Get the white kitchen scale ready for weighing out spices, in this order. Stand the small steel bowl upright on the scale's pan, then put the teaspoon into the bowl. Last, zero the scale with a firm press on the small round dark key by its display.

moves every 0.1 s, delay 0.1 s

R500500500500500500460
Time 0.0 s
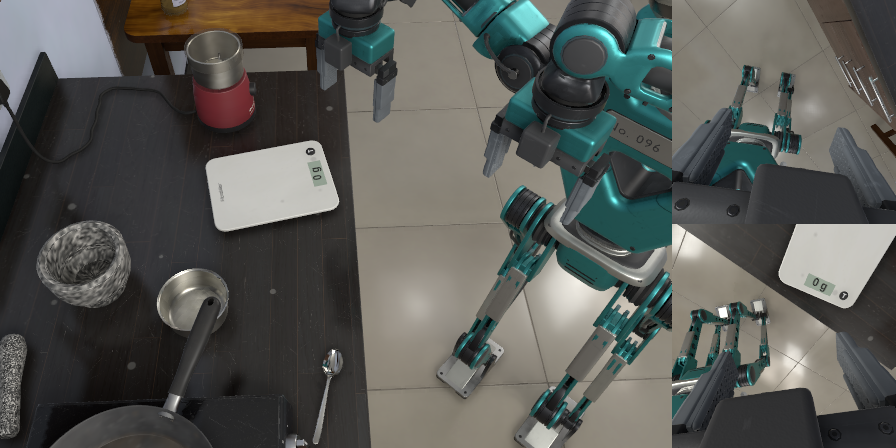C554 R506655417500600500427500568094e525622485 L556640360500600500427500568094e622598330

R500504504500501500460
R499509509499503500460
R497513512498504501460
R496515513498505501460e499523511
R496515512499505500464e500523511
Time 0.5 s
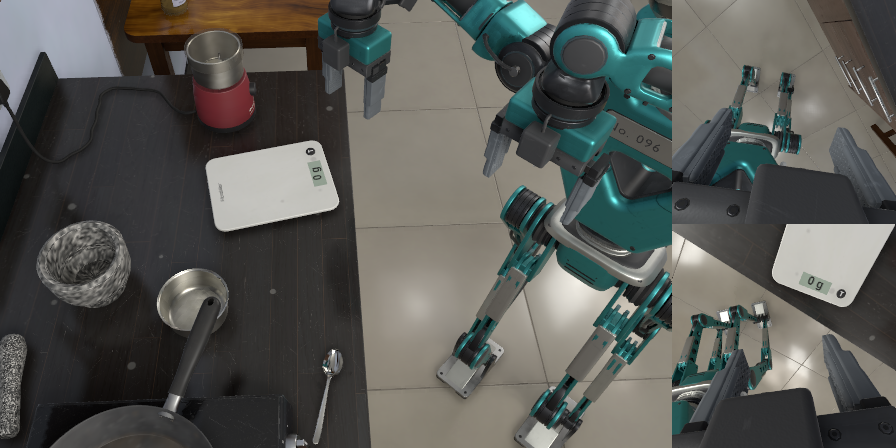C554 R505659421499600498430501571066e524629489 L556640361500600500427500568094e622598330

R496515512499505500500e495533508
R495516512499505501500e489546503
R494514508499505501500e494533503
R494513504499504501500e504508506
R493513504499504501500e512493511
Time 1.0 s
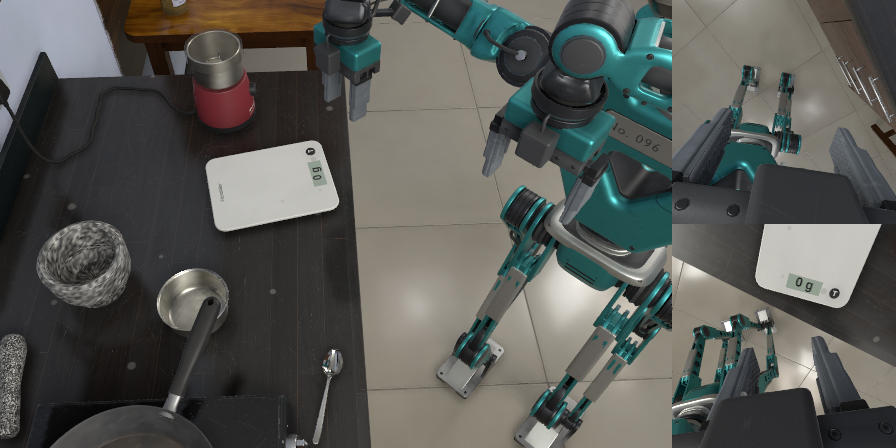C554 R502667427498600495436503577051e521646492 L556640361500600500427500568094e622598330

R492513505499504500500
R492514505499504500500
R492513503498504501500
R491513502498505501500
R480519493497508501500
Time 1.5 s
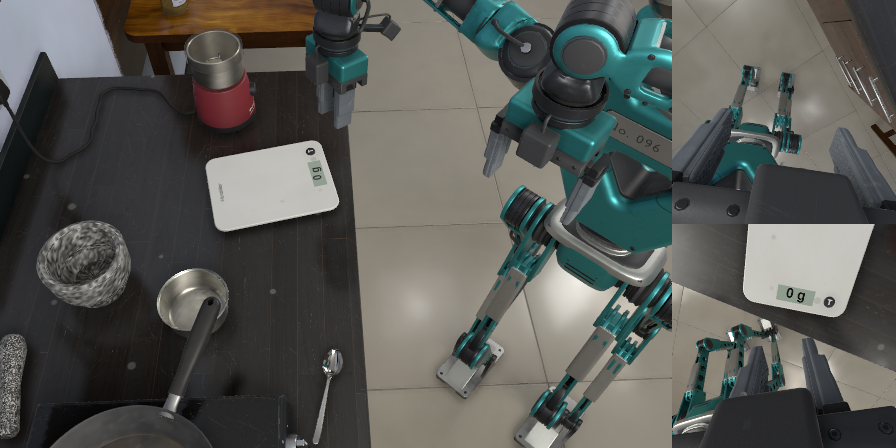C554 R498674429497600493442504582034e528641497 L556640360500600500427500568094e622598330

R467525481496512502500
R462523470496514502500
R462517463495514502500
R463512459495514502500e465550454
R464508457495515502500e472540451
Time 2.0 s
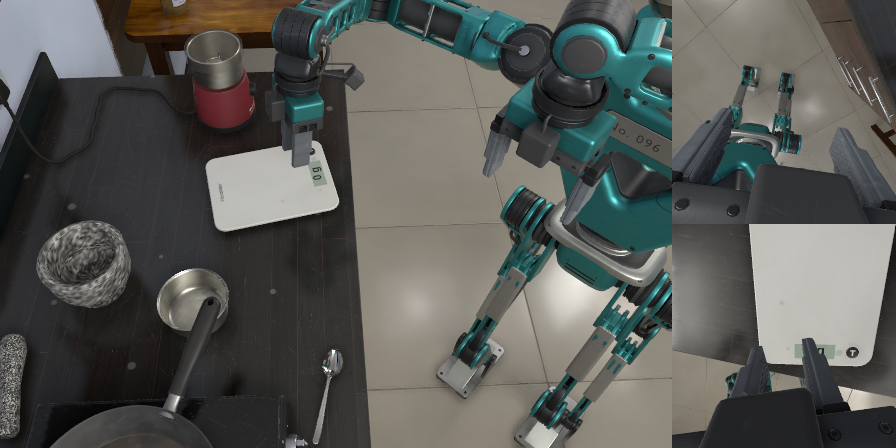C554 R480686415492599486463510592034e516655487 L556640361500600500427500568094e622598330

R465506455495515503500
R466507455495515503500
R465507456495514503500
R465507457495514502500
R466506458495514502500
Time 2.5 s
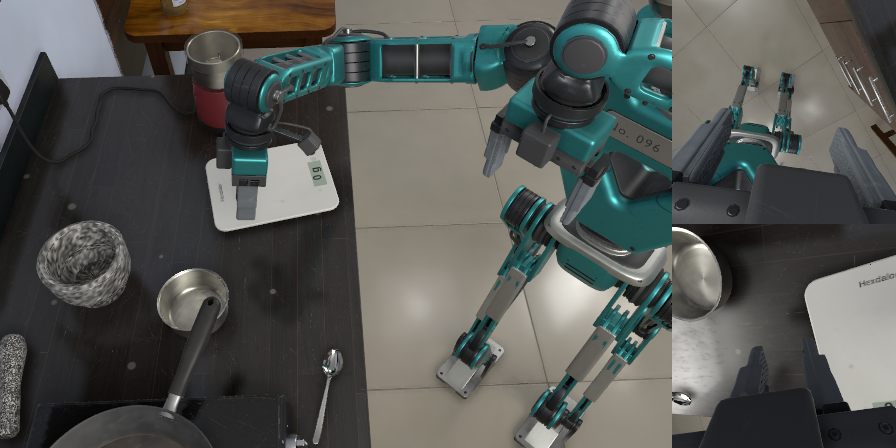C554 R461690391484597481489518598034e504670460 L556640360500600500427500568094e622598330

R469506461496513503500
R476504470497509502500
R484502480498504502500
R492501490
hold
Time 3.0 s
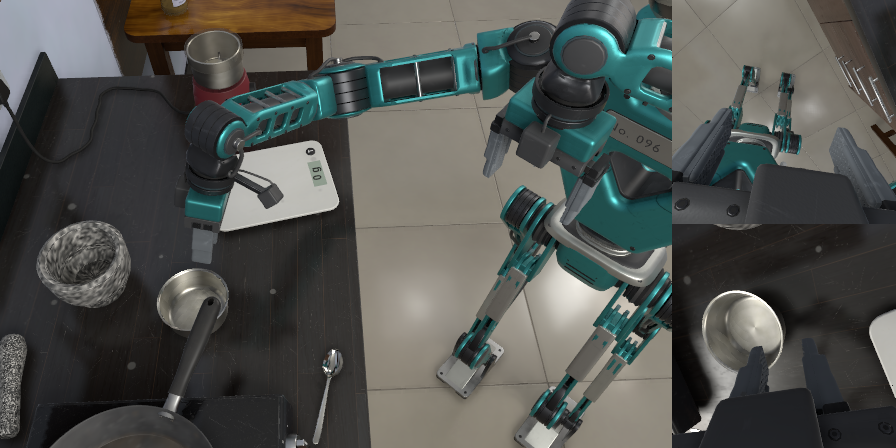C554 R448693375478595479504523597034e502670440 L556640360500600500427500568094e622598330

hold
hold
R498507498
R496515496
R494524494
R493529493
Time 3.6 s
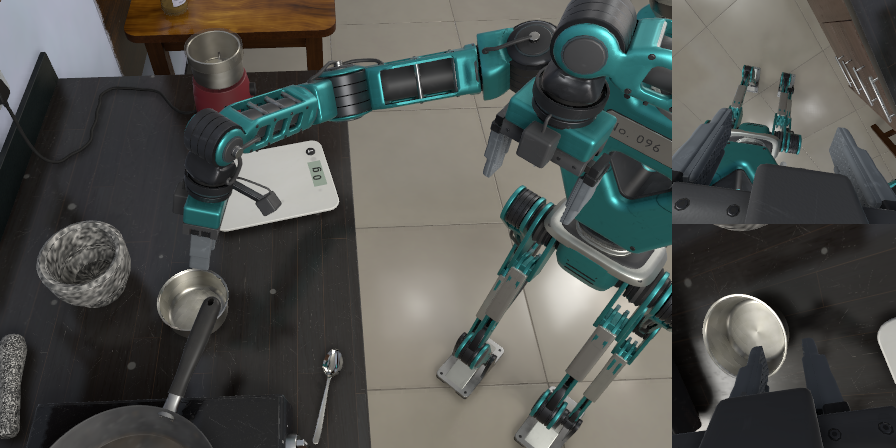C554 R447696374478595479504523597034e502671439 L556640360500600500427500568094e622598330

R494525493
R496517496
R498509498
hold
hold
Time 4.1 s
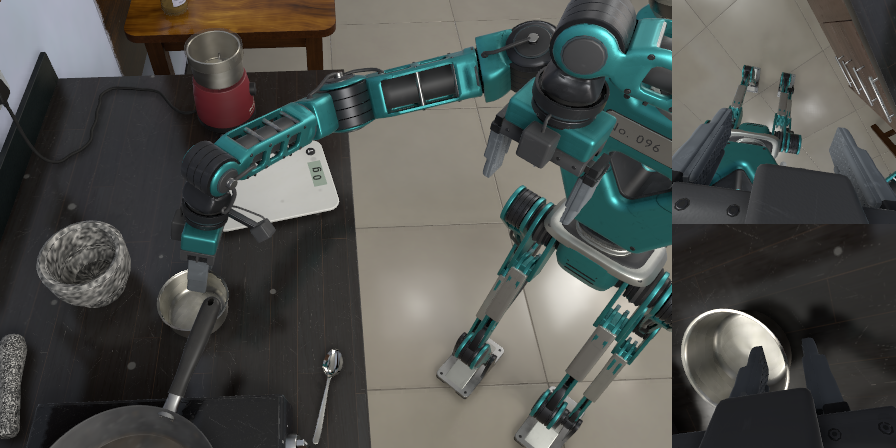C554 R444707371478595479504523597034e503674437 L556640360500600500427500568094e622598330

R500499501500501500466
hold
R500500500
hold
hold
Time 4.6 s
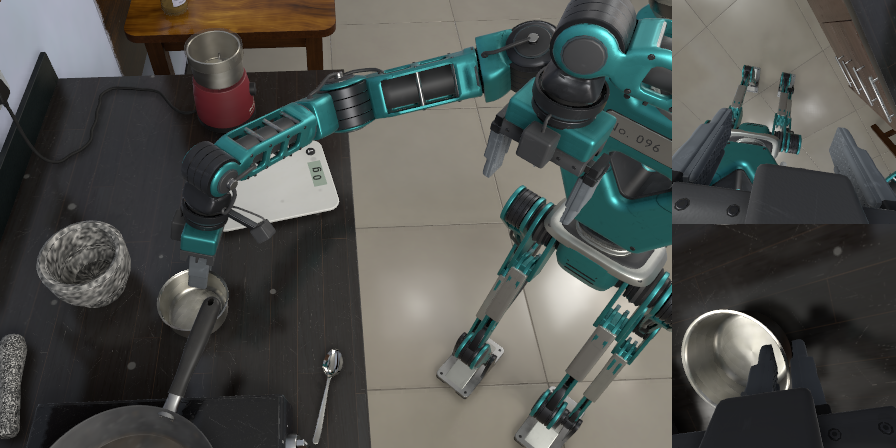C554 R444707371478595479505523597012e503674437 L556640360500600500427500568094e622598330

hold
hold
hold
R500492501
R502484504500502500500e499497500
R508479515500508500500
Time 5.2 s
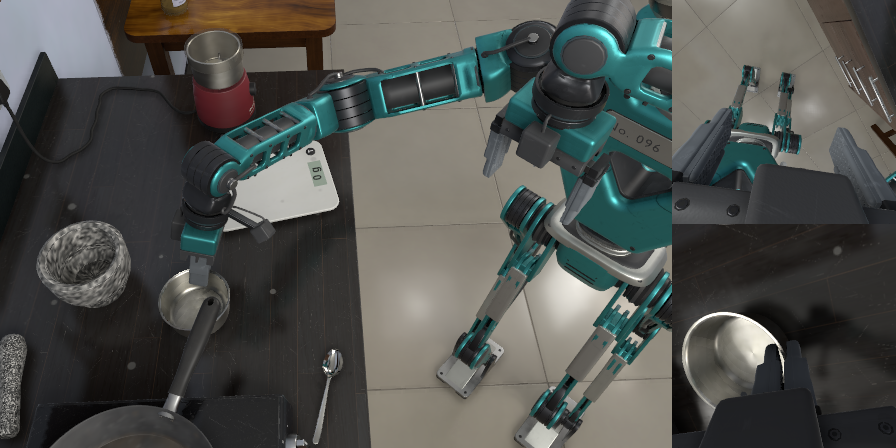C554 R444706371478595479505523597007e503674437 L556640360500600500427500568094e622598330

R514481528500514500500
R518486538499517500500
R521493542499518499500
R522497544500519499500
R523498544500519499500
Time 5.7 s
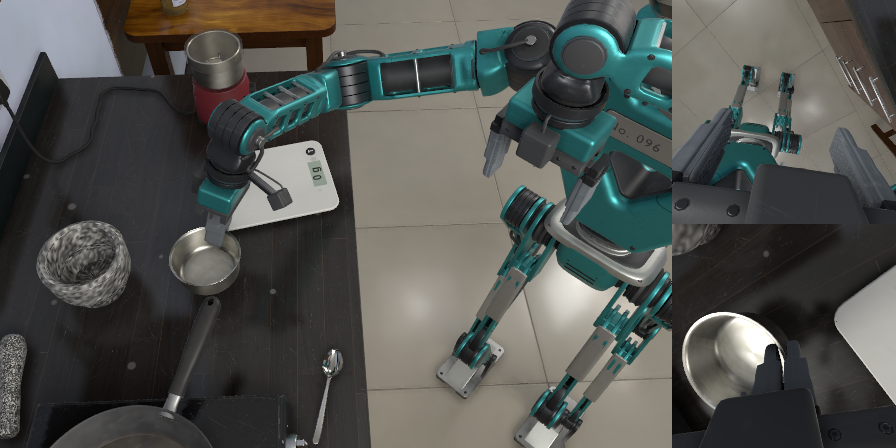C554 R452697387473595484529524593007e504674452 L556640360500600500427500568094e622598330

R523498544500519499500e512494543
R523499545500519499500
R523499545500519499500
R523499545500519499500
R522501542500518499500
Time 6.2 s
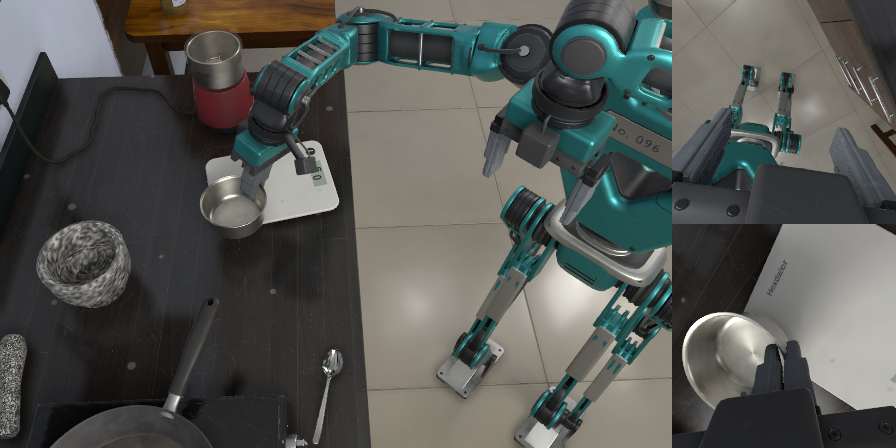C554 R464696411469595495560524577007e511668477 L556640360500600500427500568094e622598330

R521503538500517499500
R516506528500512499500
R509508517500506500500
R504506508
hold
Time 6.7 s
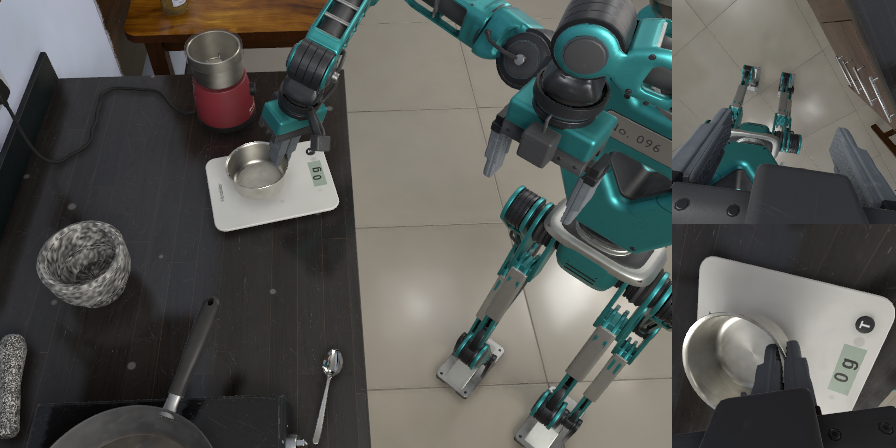C554 R473699429469595503577523559007e523642493 L556640360500600500427500568094e622598330

hold
hold
hold
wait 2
R499499499
hold
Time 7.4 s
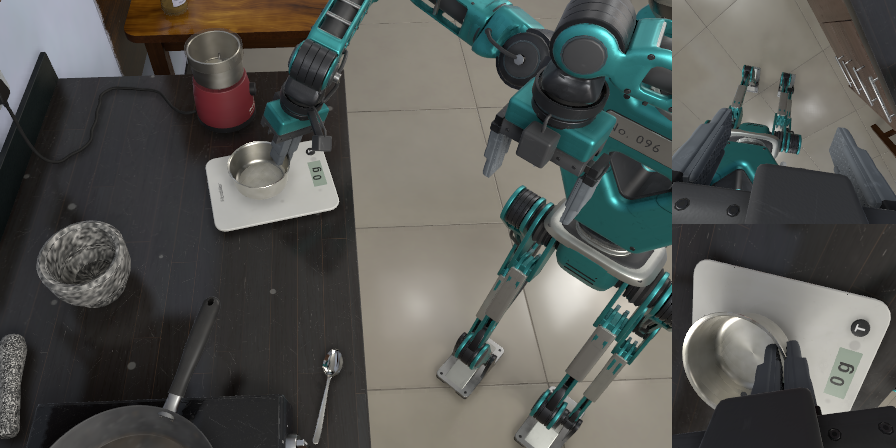C554 R474699429469595503577523559007e523641493 L556640360500600500427500568094e622598330

hold
hold
R500503500
R500507500
R500508500
R500506500
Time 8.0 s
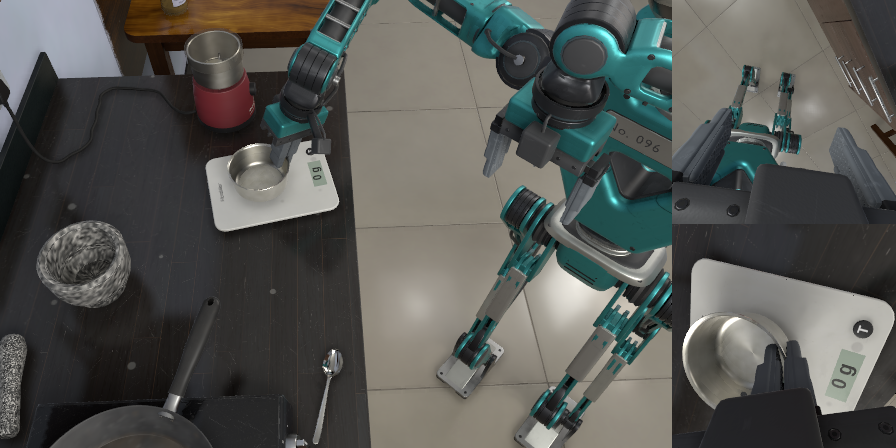C554 R473701429469595503577523559007e523642493 L556640360500600500427500568094e622598330

hold
hold
R500500500
hold
R500500500500500500527
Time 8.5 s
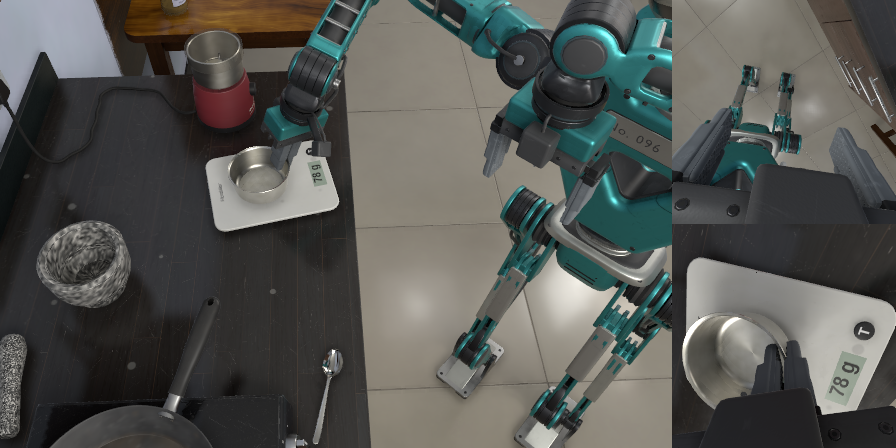C554 R473702429469595503577523559007e523642493 L556640360500600500427500568094e622598330

hold
hold
hold
hold
hold
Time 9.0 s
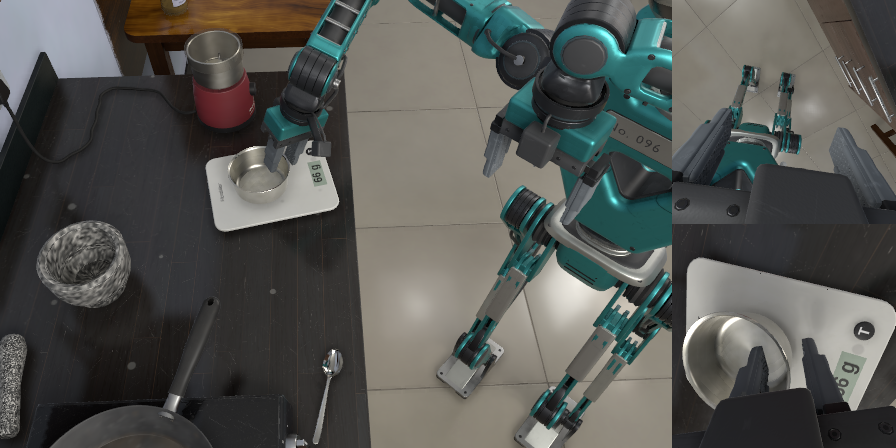C554 R473702429469595503577523559034e523642493 L556640360500600500427500568094e622598330

hold
hold
R503494500
R505486499
R508477498500502500500
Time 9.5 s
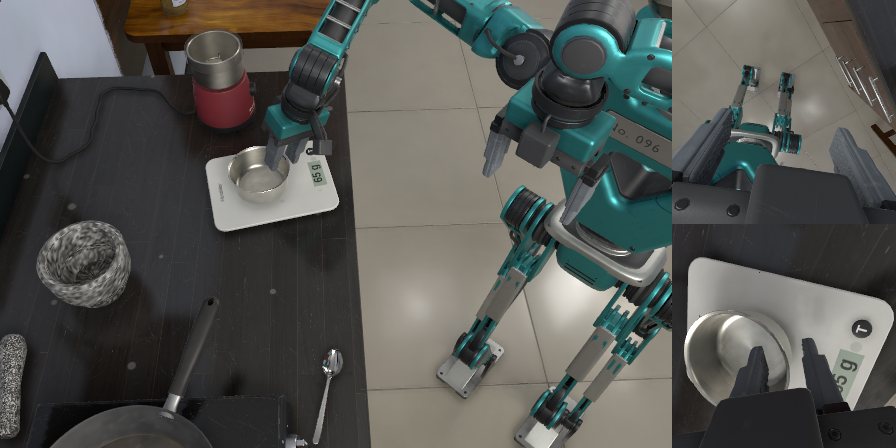C554 R474701429469595503577523559034e523642493 L556640360500600500427500568094e622598330

R509474494500503499500
R509481484499504498500
R508491476498506498500
R507497471498508497500e470568464
R507501463499510496500e470559450
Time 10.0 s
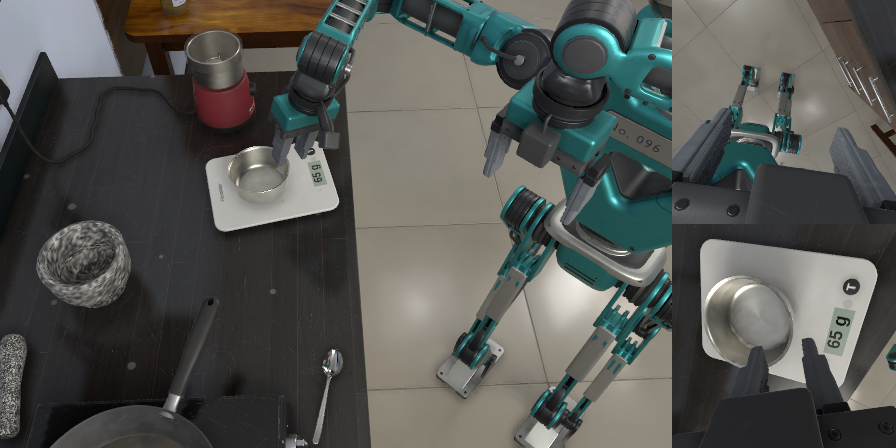C554 R479691422471596503581523554034e518652489 L556640360500600500427500568094e622598330

R508502454499510497500e473533446
R509504450498511497500e478509450
R509506450498512496500e482499454
R509507449498512496500e486499455
R508507449497511496500e489496454
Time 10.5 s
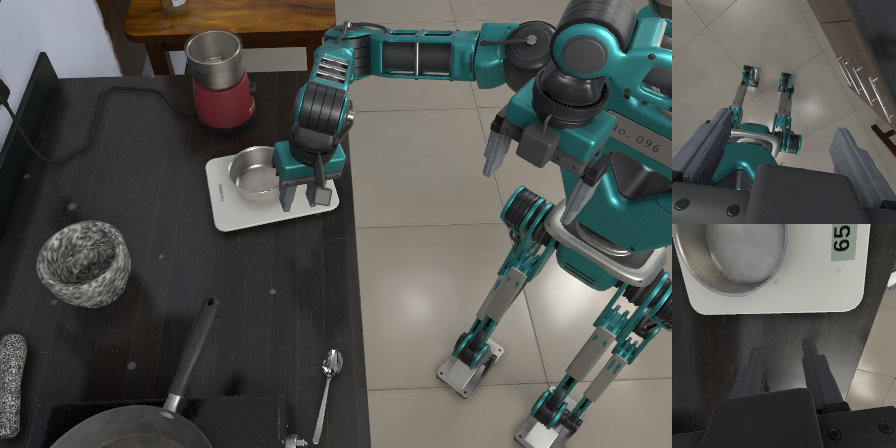C554 R484693396481598506593517533034e505668462 L556640360500600500427500568094e622598330

R508506449497511496500e492492457
R509506449497512497500e494487457
R509507449497512497500e497485459
R508507449497511496500e500484460
R508506449497511496500e503481460
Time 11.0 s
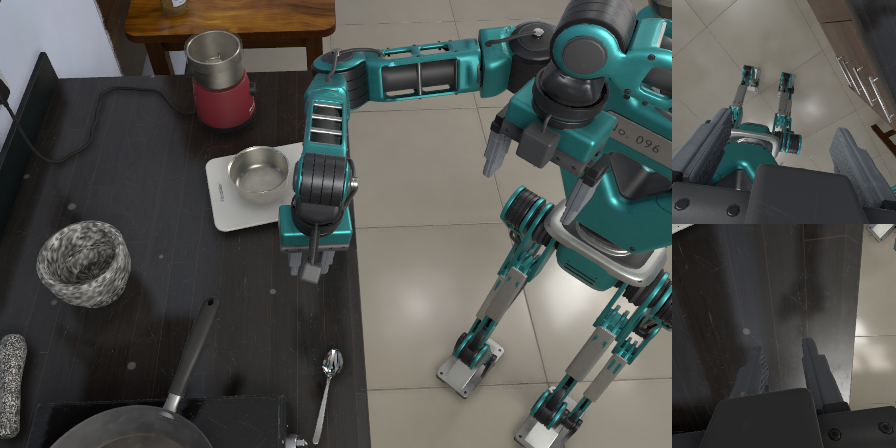C554 R488696368489599505599511511034e501663438 L556640360500600500427500568094e622598330

R508506449497512496500e506484457
R508507449496512496500
R508507449496512496500
R507505451497511496500
R507505456497509497500
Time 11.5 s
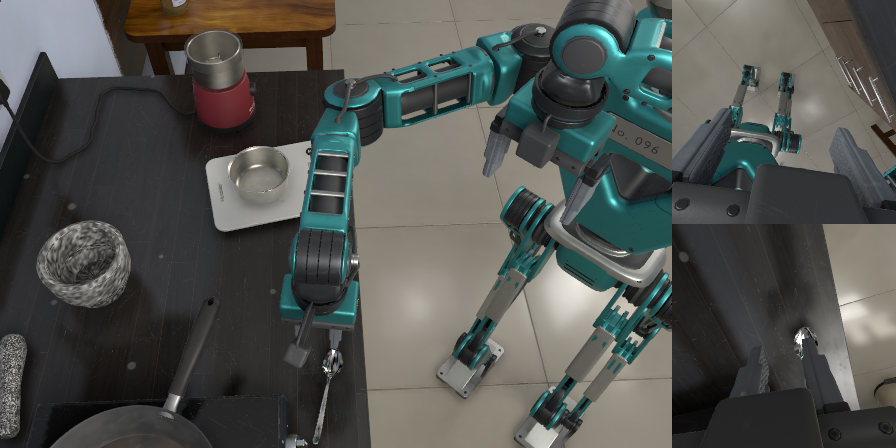C554 R493700340497600502599503488034e505657413 L556640360500600500427500568094e622598330

R505505468498506498500
R503504480499503499500
R501503490
R501501496499500500500
hold
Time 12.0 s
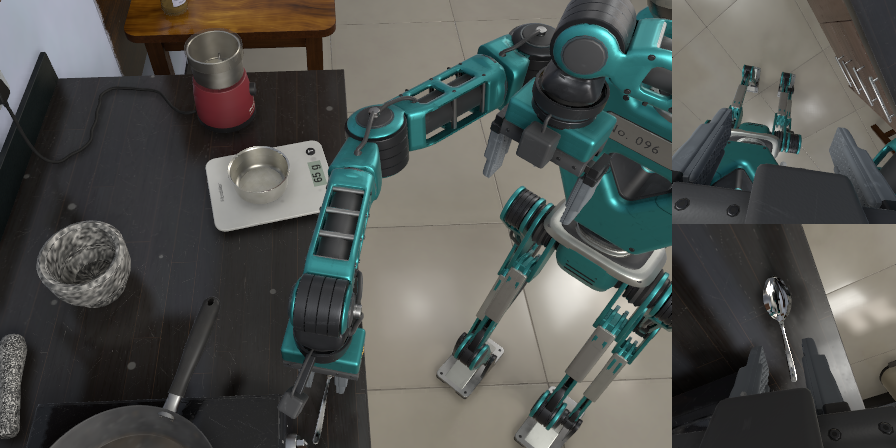C554 R495701327500600501598500479034e514656397 L556640360500600500427500568094e622598330

hold
hold
hold
R500501501
hold
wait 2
